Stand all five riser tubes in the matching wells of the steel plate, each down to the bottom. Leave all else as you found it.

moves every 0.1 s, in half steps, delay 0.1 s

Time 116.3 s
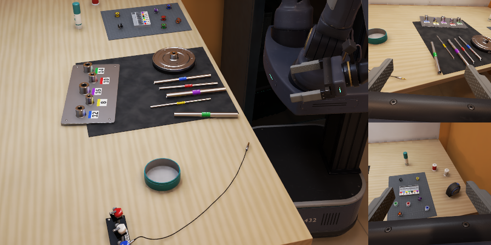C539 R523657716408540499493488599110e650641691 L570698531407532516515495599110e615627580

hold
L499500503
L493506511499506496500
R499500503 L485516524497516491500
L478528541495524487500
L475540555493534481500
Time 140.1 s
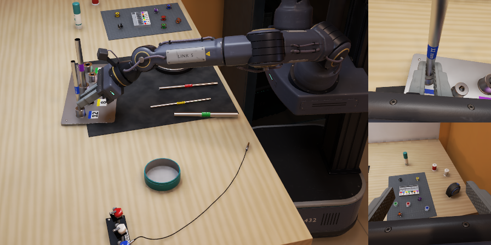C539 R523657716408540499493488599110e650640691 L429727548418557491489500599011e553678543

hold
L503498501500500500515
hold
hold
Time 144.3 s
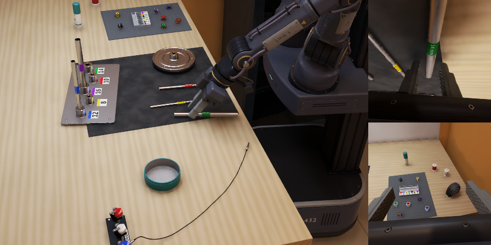C539 R523657716408540499493488599110e650641691 L507736549445583500501501400029e600639553

L501508502
L501504502
L501504502500500500500
L501504502500500500471
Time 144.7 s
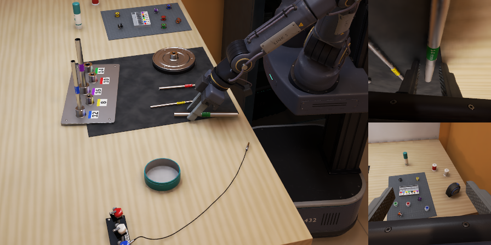C539 R523657716408540499493488599110e650641691 L507737549444583499501500400029e599639553

hold
hold
hold
hold
hold
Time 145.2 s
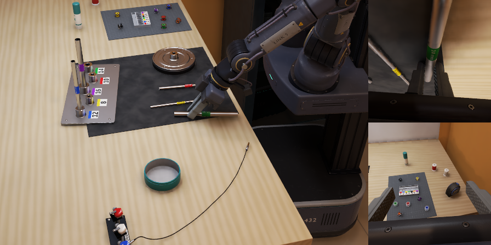C539 R523657716408540499493488599110e650641691 L507737550444583500501500400013e599639553

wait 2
L501496497
L499484498
L493466504496506501500
L486454513488516502500
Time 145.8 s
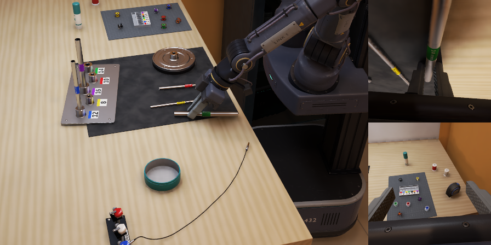C539 R523657716408540499493488599110e650641691 L506735549444583500501500400013e601638554

L469448527478532503500e506494504
L454452539468546507500
L438460549455560509500
L428468561446570510500
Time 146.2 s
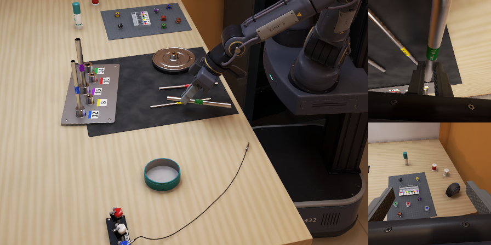C539 R523657716408540499493488599110e650640691 L498725555441581500474480406013e599638554

L425474564443572511500
L423474565439574513500
L423474565436572511500
L423476565436570511500
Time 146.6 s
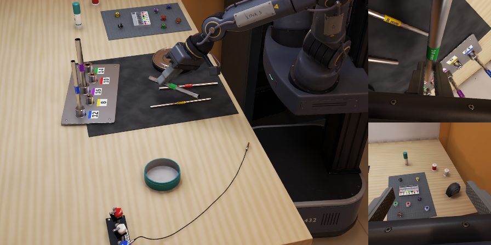C539 R523657716408540499493488599110e650640691 L482720569434575499435443450013e587641553

L427480563436568511500e435528497
L425482564432568511500
L423482565430566511500
R503500501 L425484564430564511500
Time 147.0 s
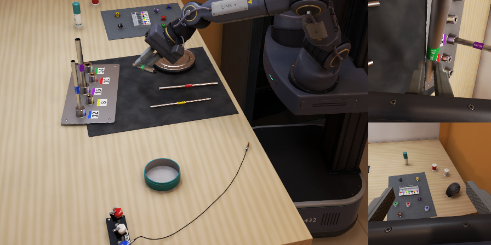C539 R523657716408540499493488599110e650640691 L465716583428570499432430519013e572648554

L425486564430562511500
L426486561427560510500
L425488558427558510500
L423492554429556510500e436538535
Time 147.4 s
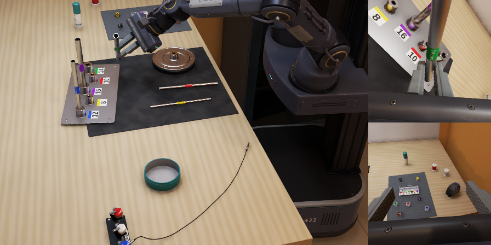C539 R523657716408540499493488599110e650641691 L448713597422563498460453579013e557654561

L429502539437548509500e443540532
L433512527446540508500e449540530
L450516513462526507500
L463518502476516504500
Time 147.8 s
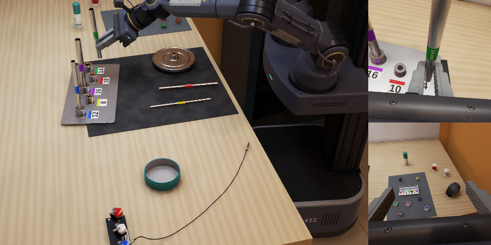C539 R523657716408540499493488599110e651641691 L433715605418558498492492599013e546662568

L478514499489508504500
L490508497
L497502499500500500500
hold
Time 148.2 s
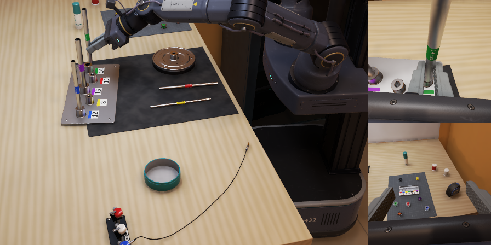C539 R523657716408540499493488599110e651641691 L429718605417556498498500600013e543665569

hold
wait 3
L501498497
hold
hold
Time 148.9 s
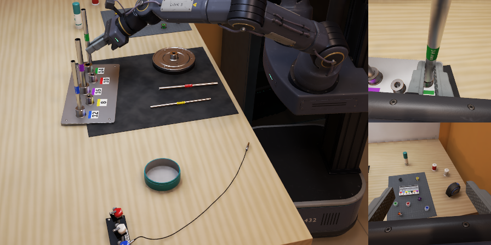C539 R523657716408540499493488599110e651641691 L428718605417556498498500600013e543665569

hold
L500500500
L496500501
L494502500
L494504500
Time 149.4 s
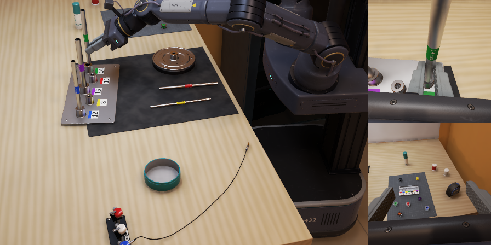C539 R523657716408540499493488599110e651641691 L427718604417556498498500600013e543666569

L494506502
L498508501
L500508500
L502508499
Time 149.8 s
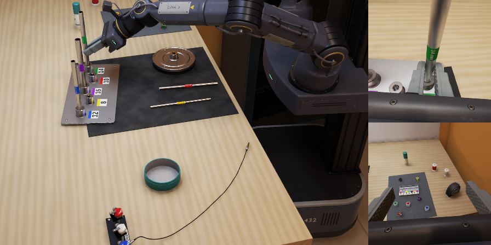C539 R523657716408540499493488599110e651641691 L426720605417556498498500600013e542667570

L503510501
L502512499
L502510499
L502510499
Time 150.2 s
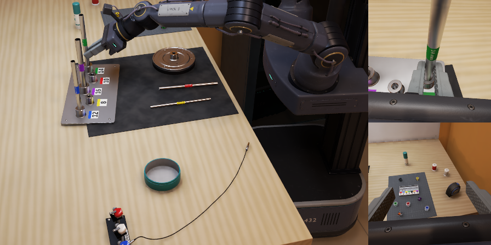C539 R523657716408540499493488599110e651641691 L426723604417556498498500600013e541668570

L503510501
L503510501
L502510499
L502510499
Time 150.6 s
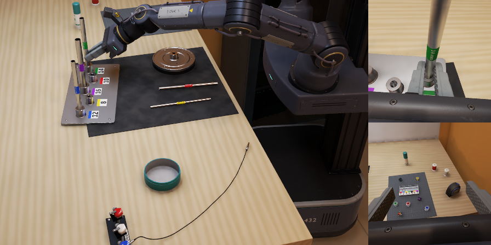C539 R523657716408540499493488599110e651641691 L427725605417556498498500600013e541668570

L502508499
hold
hold
L500502500499500498515
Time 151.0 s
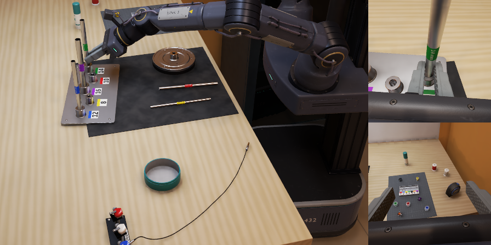C539 R523657716408540499493488599110e651641691 L427726605417556498498500600013e540669570

hold
hold
L502502499500500500500
hold
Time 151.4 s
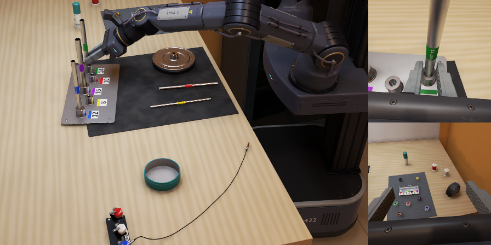C539 R523658716408540499493488599110e650641691 L426727604418556498498500600028e540669570

hold
L503496501
L509492501
L517488500
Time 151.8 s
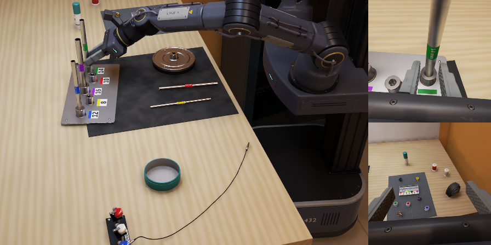C539 R523657716408540499493488599110e651641691 L427726605417556498498500600028e541668570

L532480495506496500500e519480483
L546476493516488499500e529472475
L559474482533474497500e539466472
L565478473549462494497
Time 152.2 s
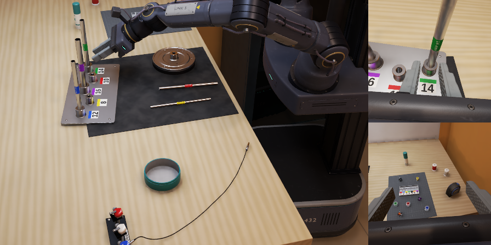C539 R523657716408540499493488599110e651641691 L436722603418557497488487598028e547662565

L566482465563448493500
L565488456572438494500
L565492454576434495500
L567494454578432494500e552476465
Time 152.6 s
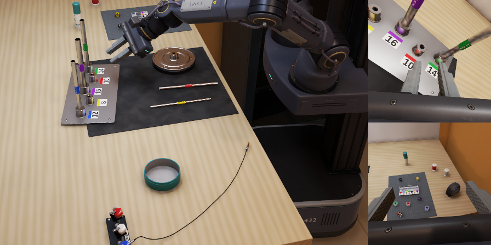C539 R523657716408540499493488599110e650641691 L450719594423563494450444566025e558655558

L563496457574432494500e549480470
L565500454574428494500e552476478
L563504457571428497500e550476485
L565508454569426497500e552476486
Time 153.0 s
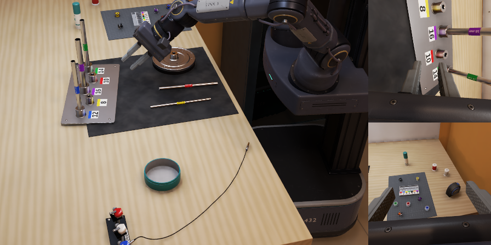C539 R523657716408540499493488599110e650641691 L463719584429570492430428497025e569650553

L565512454569424497500e552476491
L565512456567424498500e551476493
L565512454565422499500
L563512457563422499500
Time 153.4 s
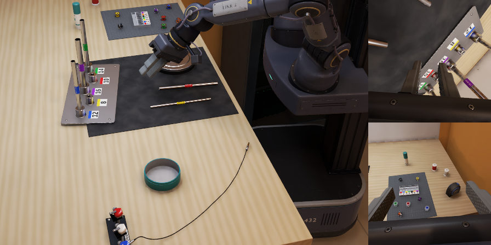C539 R523657716408540499493488599110e650641691 L477722574435575489451448430025e580645552

L563516457561420500500
L560520460557424499500
L553524465549434500500
L543526471540444501500
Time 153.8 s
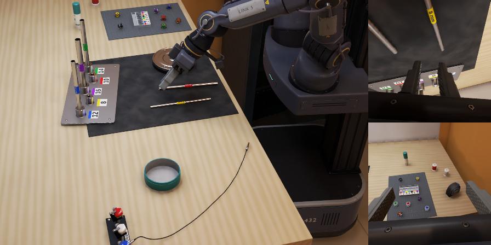C539 R523657716408540499493488599110e650641691 L489726565441580488500485401025e589640554

L531522479528460501500
L520516489517476500500
L509508495508488499500
L504502499
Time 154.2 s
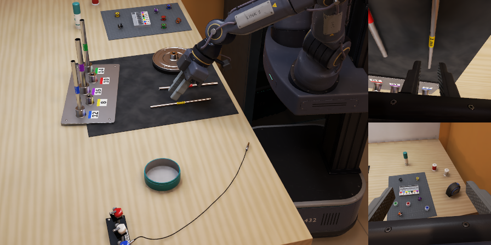C539 R523657716408540499493488599110e650641691 L494730562444582488522500402025e591639554

hold
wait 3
L499500503
hold
hold
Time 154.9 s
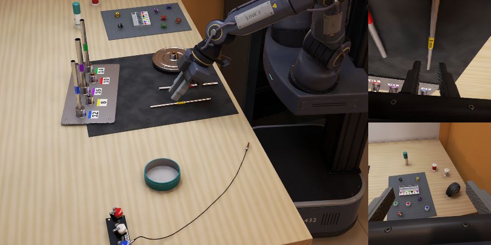C539 R523657716408540499493488599110e650641691 L494730562444582488522500402025e590639554

hold
L494504500
L487510498
L480520496
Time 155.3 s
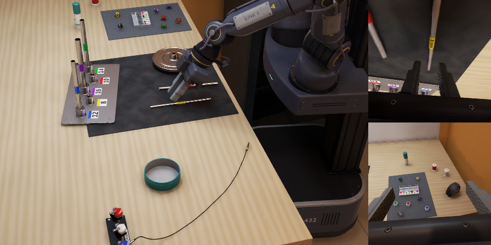C539 R523657716408540499493488599110e650641691 L492732562444582488522500402025e589641553

L477526495500498500500
L484524497e476520485
L490516497
L497508499
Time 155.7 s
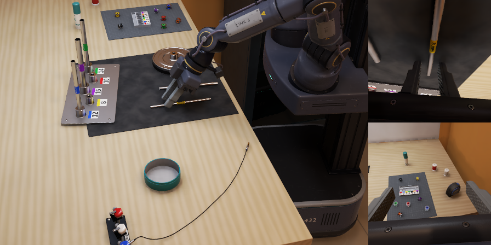C539 R523657716408540499493488599110e650641691 L489737561444582487523500403025e583644551

L501504502
hold
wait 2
L502500499500500500475
hold
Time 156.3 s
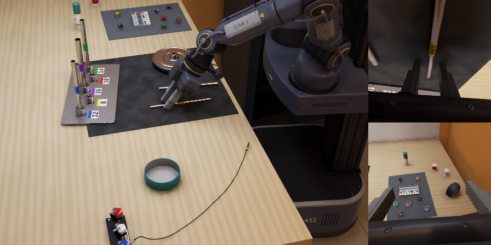C539 R523657716408540499493488599110e650641691 L488737561444582487522500403025e583645551

hold
hold
L501500502
hold
hold
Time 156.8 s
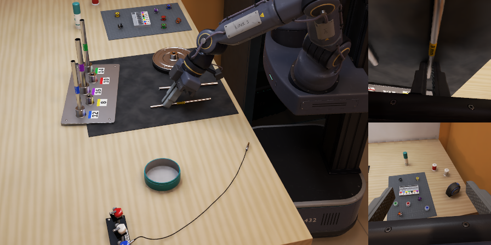C539 R523657716408540499493488599110e650641691 L489737561444582487523500403007e583645551

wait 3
L501490502
L501480502498502501500
L496464501494508500500
L490452501489516499500
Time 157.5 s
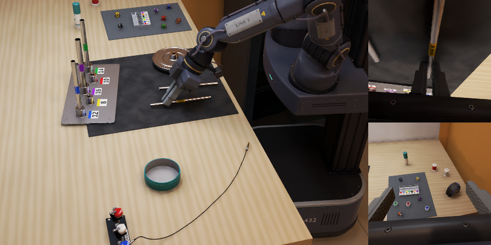C539 R523657716408540499493488599110e650641691 L488734561444582487520498402007e585643551

L479450501478532499500
L469452502466550499500
L459462504453564499500
L454470503444572498500
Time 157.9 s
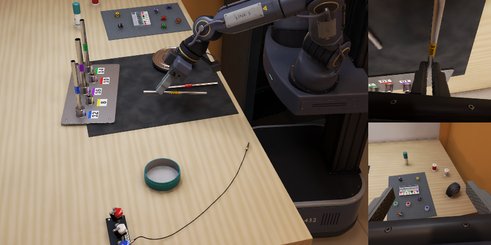C539 R523657716408540499493488599110e650641691 L482724561440579488487475404007e585644551

L451474504438578498500
L451476504439576500500e477522483
L451476504437576501500e477524483
L453478504434574499500e476524485
